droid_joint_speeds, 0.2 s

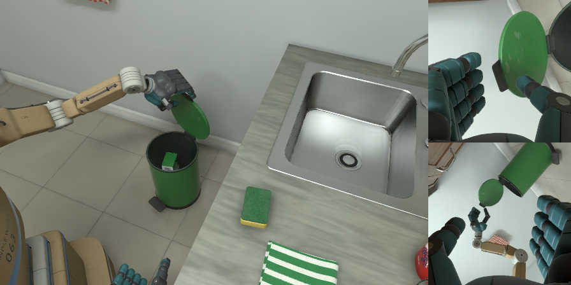R joints -13 22 118 94 -53 149, 416 -128 513, 51 82 -24, -72 26 -64, 118, tips 0 -74 181, 43 70 184, 14 70 184, -14 70 184, -43 70 184. L joints 37 47 100 23 -80 23, 732 466 647, 68 25 -69, -71 -4 -71, 55, tips 0 42 180, 43 -39 183, 14 -39 183, -14 -39 183, -43 -39 183. Torso joints 174. Camera 477 -531 1550, 24 60 -76, 93 -38 0

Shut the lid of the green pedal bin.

[0.00, 0.00, 0.00, 0.00, 0.00, 0.00, 0.24, 0.000, 0.000, 0.000, 0.000, 0.000, 0.000, 0.000, 0.000, 0.000, 0.000, 0.000, 0.000, 0.000, 0.000, 0.000, 0.12, -0.28, -0.59, -0.23, 0.41, 0.10, 0.64, 0.000, 0.000, 0.000, 0.000, 0.000, 0.000, 0.000, 0.000, 0.000, 0.000, 0.000, 0.000, 0.000, 0.000, 0.000, 0.000]
